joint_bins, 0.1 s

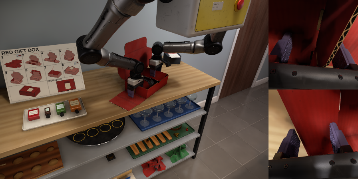R joints 20 25 -53 91 31 -85 28, 408 -139 66, 0 1 -100, -34 94 1, 63. L joints 43 23 -102 90 42 -65 102, 332 71 18, 0 0 -100, -32 95 -1, 80. Torso joints 620. Base. Camera -481 600 622, 72 -46 -52, -53 -85 2

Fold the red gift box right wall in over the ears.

128 127 128 124 128 131 127 170 128 128 128 128 128 128 128 217 128 128 128 128
